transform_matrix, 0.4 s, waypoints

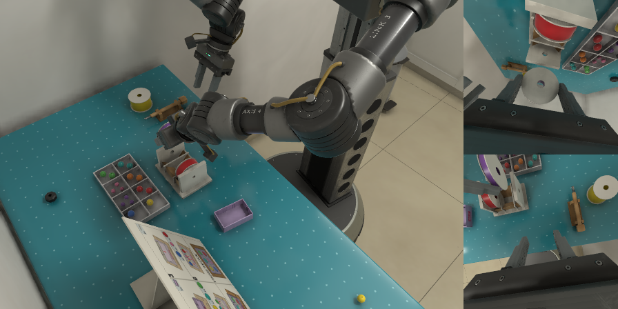R 379 -108 933, 42 6 -91, 15 -99 0, 50. L 528 -8 922, 8 -67 -74, 99 13 0, 71. Base. Camera 752 676 1692, -32 -55 -77, -86 51 0
right matrix: 0.898 0.147 0.416 0.379 0.132 -0.989 0.064 -0.108 0.420 -0.003 -0.907 0.933; gripper: 0.050
left matrix: -0.096 0.992 0.083 0.528 0.734 0.127 -0.668 -0.008 -0.673 -0.003 -0.740 0.922; gripper: 0.071
base: 0.000 0.000 0.000

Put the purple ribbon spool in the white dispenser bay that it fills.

right matrix: 0.896 0.148 0.419 0.378 0.133 -0.989 0.064 -0.108 0.424 -0.002 -0.906 0.933
left matrix: -0.093 0.992 0.082 0.528 0.742 0.124 -0.659 -0.005 -0.664 0.000 -0.748 0.892; gripper: 0.061
